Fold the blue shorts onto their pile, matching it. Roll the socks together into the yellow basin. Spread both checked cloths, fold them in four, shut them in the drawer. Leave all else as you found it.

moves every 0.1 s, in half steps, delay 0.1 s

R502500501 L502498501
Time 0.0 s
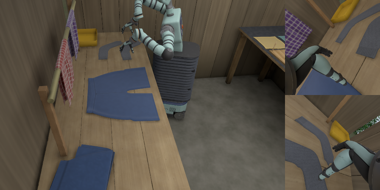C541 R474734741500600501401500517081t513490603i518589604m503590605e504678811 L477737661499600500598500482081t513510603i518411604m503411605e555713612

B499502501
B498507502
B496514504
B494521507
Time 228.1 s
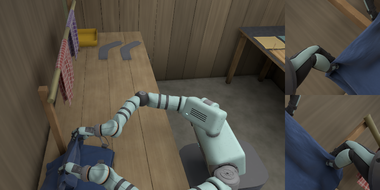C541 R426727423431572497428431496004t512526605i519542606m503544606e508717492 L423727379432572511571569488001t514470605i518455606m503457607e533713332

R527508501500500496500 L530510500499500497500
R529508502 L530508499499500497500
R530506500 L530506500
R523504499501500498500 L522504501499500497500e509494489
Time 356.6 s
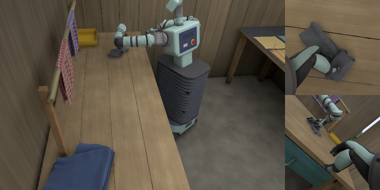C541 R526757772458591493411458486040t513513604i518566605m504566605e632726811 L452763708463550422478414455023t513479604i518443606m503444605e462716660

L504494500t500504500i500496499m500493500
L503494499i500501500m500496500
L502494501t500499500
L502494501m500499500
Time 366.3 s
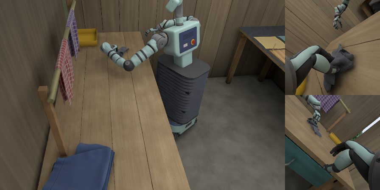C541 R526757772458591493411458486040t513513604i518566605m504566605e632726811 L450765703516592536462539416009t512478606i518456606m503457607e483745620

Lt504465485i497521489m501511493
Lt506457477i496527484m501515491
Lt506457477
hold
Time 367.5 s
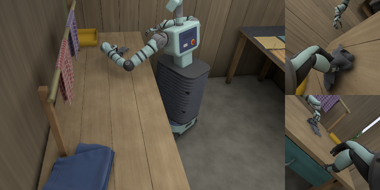C541 R526757772458591493411458486040t513513604i518566605m504566605e632726811 L450765703516592535462538416005t511475605i518458605m503457606e482744620

L505484503479502509500
L506480506473502512500t507457477
L505480507470502513500
L506480510470502513500
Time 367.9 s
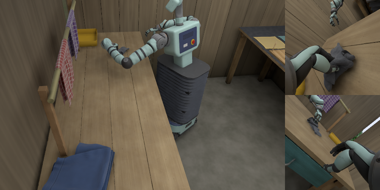C541 R526757772458591493411458486040t513513604i518566605m504566605e632726811 L450762704508598519459520411005t512475605i518459605m503457606e477735620

L506482510472502514500
L508486511472502514500
L509488512472502514500
L510488515471502516500i496526484
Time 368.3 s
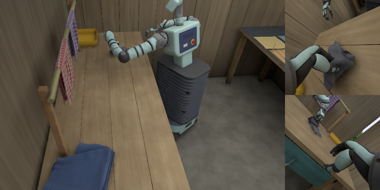C541 R526757772458591493411458486040t513513604i518566605m504566605e632726811 L451759706498600496456496410005t512476605i518459605m503457606e471725625

L512490516471504516500
L513492518472504514500
L513494521472502514500
L514494524472502514500
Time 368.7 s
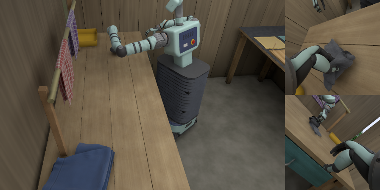C541 R526757772458591493411458486040t513513604i518566605m504566605e632726811 L453757709486596474456471415005t512476606i518459605m503458606e467719634

L514496524472504514500
L514498524471504516500
L513502521471504516500
L513506521472504514500t507456476
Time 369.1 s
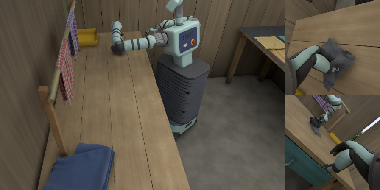C541 R526757772458591493410458486040t513513604i518566605m504566605e632726811 L455756714475585455459448425004t512476606i518460605m503458606e463716648

L514512524472504517500
L514514524472504517500
L514516524472504517500
L516518525472504517500
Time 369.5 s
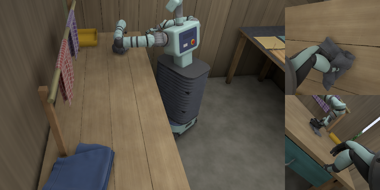C541 R526757772458591493411458486040t513513604i518566605m504566605e632726811 L458758718464570438465429439004t512476606i518460605m503459605e462715662

L516518525476504514500
L516516525479504513500
L514514519483502511500
L510510515489500508500
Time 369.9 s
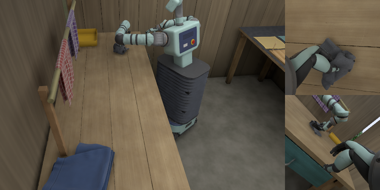C541 R526757772458591493411458486040t513513604i518566605m504566605e632726811 L460762723456553428472415454004t512476606i518460605m503459605e464714675

hold
hold
hold
hold
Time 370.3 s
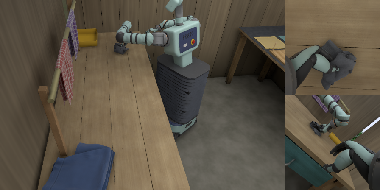C541 R526757772458591493411458486040t513513604i518566605m504566605e632726811 L461763725455550426474414457004t512476606i518460605m503459605e464714677

hold
L504502505
L507504508
L506502506
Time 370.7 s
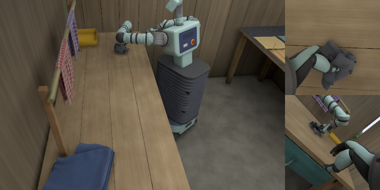C541 R526757772458591493411458486040t513513604i518566605m504566605e632726811 L462763726455550426474414457004t512476606i518460605m503459605e464714678

hold
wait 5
L503498499t506457478i496523485m501513492
L502496501t504471488i498510494m500502497
L502494501t502495498i500488501m500485501
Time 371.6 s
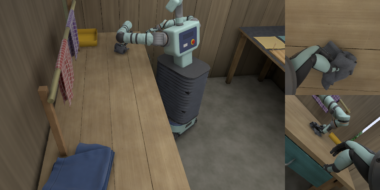C541 R526757772458591493411458486040t513513604i518566605m504566605e632726811 L462763726455550426474414457004t512476606i518460605m504459605e464714678

L503494499t501510499i500475501m500481500
L503494499t501514499i497476500m501479499
L502494501t500515499i497481498
L504492502t500506500i498494499m500494500
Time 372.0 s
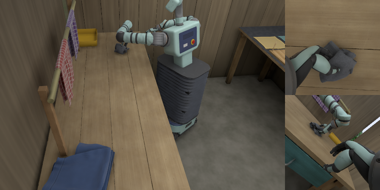C541 R526757772458591493411458486040t513513604i518566605m504566605e632726811 L462762727455550426474414457035t513484604i519437606m504437605e464713679

L504492502t500501500
L502494501i500502501
L503496499m500501500
hold
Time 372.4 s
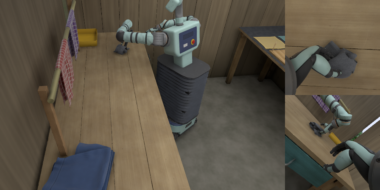C541 R526757772458591493411458486040t513513604i518566605m504566605e632726811 L463760727455550426474414457041t513488604i518434605m504434605e464712679

L501498498
hold
hold
L507500508
L512498516e505508519
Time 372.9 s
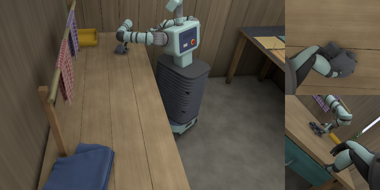C541 R526757772458591493411458486040t513513604i518566605m504566605e632726811 L463760727455550426474414457041t513487604i518434606m504434605e465712680

L514494519501500498500
L513490518507500495500
L509484512516500491500
L506480506523500488500
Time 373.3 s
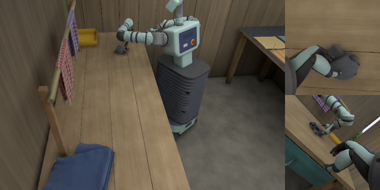C541 R526757772458591493411458486040t513513604i518566605m504566605e632726811 L466759732456554428472416454041t513487604i518434606m504434605e465713681

L504478502524500486500
L500476500524500486500
L499480497525500484500
L498482495525500484500
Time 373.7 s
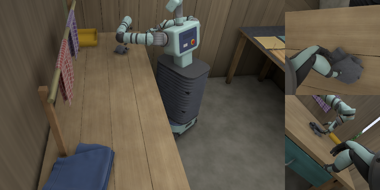C541 R526757772458591493411458486040t513513604i518566605m504566605e632726811 L466754733463571440463429440041t513487604i518434606m504434605e463714674

L498484492525500484500
L497486489526500487500
L494486485524500486500
L491486484525500484500e500524454
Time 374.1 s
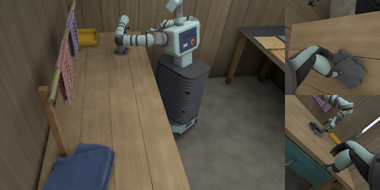C541 R526757772458591493411458486040t513513604i518566605m504566605e632726811 L466752732472585455456447428041t513487604i518434606m504434605e462717664

L490488481525498484500
L489490478525500484500
L487490474525500484500
L487492474524500486500
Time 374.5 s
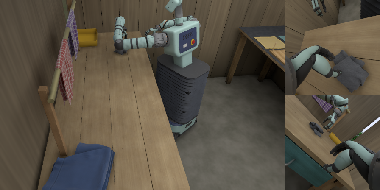C541 R526757772458591493411458486040t513513604i518566605m504566605e632726811 L463749728483595473450468419041t513487604i518434606m504434605e463722652

L488494477519500490500
L492496482514500492500
hold
L499500497
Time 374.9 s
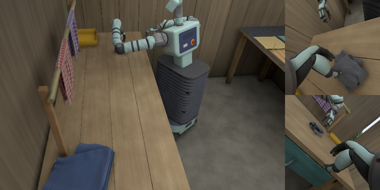C541 R526757772458591493411458486040t513513604i518566605m504566605e632726811 L461748724491598485448483416041t513487604i518434606m504434605e465724645

L501500498500500500500
hold
Lt500503500i500497500m500497500
L497502489504500497500t500508500i500492500m500491500
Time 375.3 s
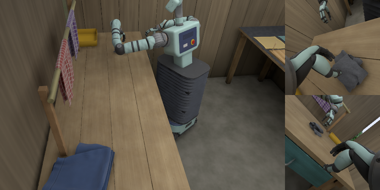C541 R526757772458591493411458486040t513513604i518566605m504566605e632726811 L461748724491599486448483416042t513488604i518434606m504434605e465724645

L493504480509498496500t500511500i500489500m500489500
L489506471514498492500
L486510463516498491500
L485514462519498490500
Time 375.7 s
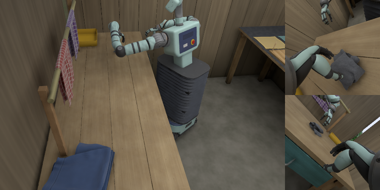C541 R526757772458591493411458486040t513513604i518566605m504566605e632726811 L458750719497600495449494414062t513498604i518423606m504423605e467727637

L486516467520498488500m500499500
L491518475518498487500
L493520480517498489500e522540480
L495522488517498489500
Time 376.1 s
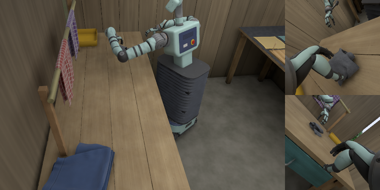C541 R526757772458591493411458486040t513513604i518566605m504566605e632726811 L456754713506599510450511414064t513499604i518423606m504422605e472734630

L498524492516498491500
L500528496518498492500
L501530498516500491500
L501526498513500493500
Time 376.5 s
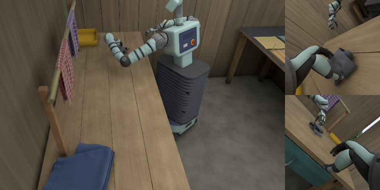C541 R526757772458591493411458486040t513513604i518566605m504566605e632726811 L456760713513596523452526416064t513499604i518423606m504422605e477743628

L503520499509500496500
L503510499
L503502499501500498500
hold
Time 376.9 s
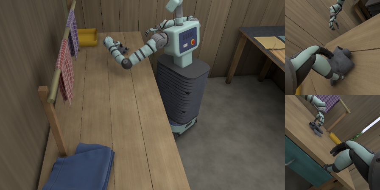C541 R526757772458591493411458486040t513513604i518566605m504566605e632726811 L456762713515595527453531417064t513499604i518423606m504422605e479746628

hold
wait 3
L504504502503500499500
L504510505
L504510505504500497500
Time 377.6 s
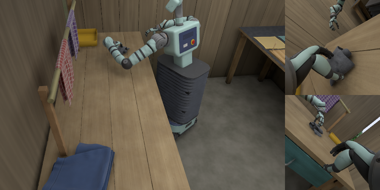C541 R526757772458591493411458486040t513513604i518566605m504566605e632726811 L456763713516595528453532418064t513499604i518423606m504422605e479748628

L504510505505500498500
L504510505505500498500
L504510505
hold
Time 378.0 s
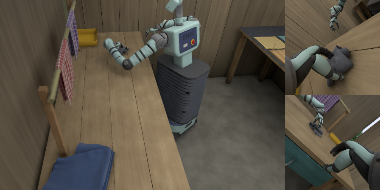C541 R526757772458591493411458486040t513513604i518566605m504566605e632726811 L457765715517594531454535419064t513499604i518423606m504422605e481750629

hold
hold
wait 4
L502502501t500494500i500504500m500505500
L504502502
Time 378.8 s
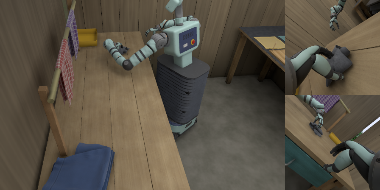C541 R526757772458591493411458486040t513513604i518566605m504566605e632726811 L457766715517594531454535419062t513498604i518424606m504423605e481750630

L504502502t500494500i500504500m500505500
L504502502t500495500i500504500m500505500
L504500502t500495500i500504500m500505500
L505500503t500495500i500504500m500505500
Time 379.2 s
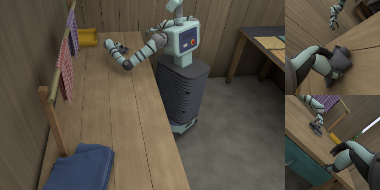C541 R526757772458591493411458486040t513513604i518566605m504566605e632726811 L457767716517594531454535419049t513491604i518429606m504430605e481751630

L504502505t500495500i500504500m500505500
Li500505500m500505500
L504500502t500496500i500505500m500505500
L504500505t500496500i500505500m500505500
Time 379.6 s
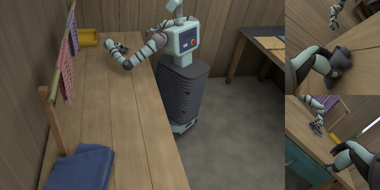C541 R526757772458591493411458486040t513513604i518566605m504566605e632726811 L458767717517594531454535419039t513486604i518434606m504436605e481751630

L504498505i500506500m500505500
L504498505t500496500i500506500m500505500
Li500506500m500505500
L505500503t500496500i500506500m500506500
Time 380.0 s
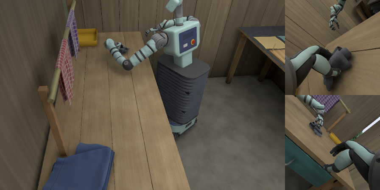C541 R526757772458591493411458486040t513513604i518566605m504566605e632726811 L458767718517594531454535419029t513483604i518440606m504441606e481751631

L504500505t500496500i500506500m500506500
L503500504t500496500i500507500m500506500
L504498502t500495500i500507500m500506500
L504498502t500495500i500508499m500506499
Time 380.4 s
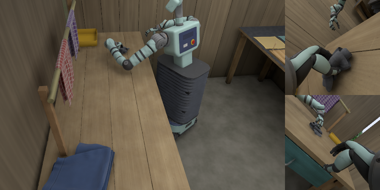C541 R526757772458591493411458486040t513513604i518566605m504566605e632726811 L459766719517594531454535419020t513480605i518447606m504447606e480751631

L504498502t500494500i500508499m500507499
Lt500494499i500508499m500507499
L502498501t500497499i500508499m500506499
L502498501i500508499m500507499
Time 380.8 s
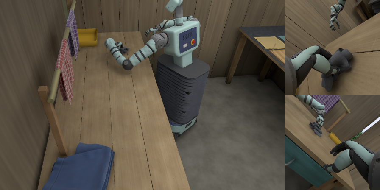C541 R526757772458591493411458486040t513513604i518566605m504566605e632726811 L459766719517594531454535419014t512479605i518452607m504452606e480751632

L504498502i500504499m500507499
L504498502t500496500m500507499
L502498501m500508499
L502498501t502480495i498513495m501507496
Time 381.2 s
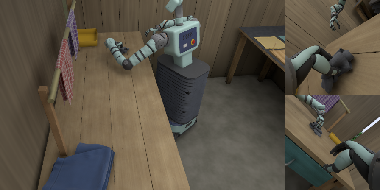C541 R526757772458591493411458486040t513513604i518566605m504566605e632726811 L460766720517594531454535419014t512483606i518456606m503456607e480751632

Lt504465487i497522489m501512492
Lt506456479i497528483m501515490
hold
hold
Lt506458479
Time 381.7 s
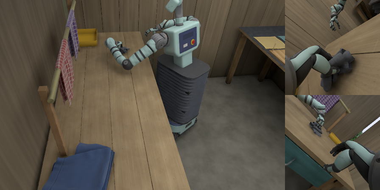C541 R526757772458591493411458486040t513513604i518566605m504566605e632726811 L460765720517594531454535419008t512479605i518459605m504457606e480751632

Lm501516491
Lt506457479
Lm501517490
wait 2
L502494501496500503500
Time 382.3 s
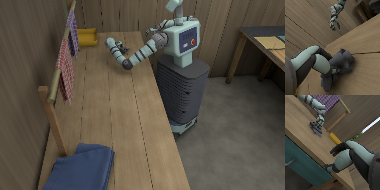C541 R526757772458591493411458486040t513513604i518566605m504566605e632726811 L460765720517594531454535419008t512479605i518459605m503457607e480751632

L504488502490500506500
L505484503481502510500
L506480506474502513500
L506478506472500517500
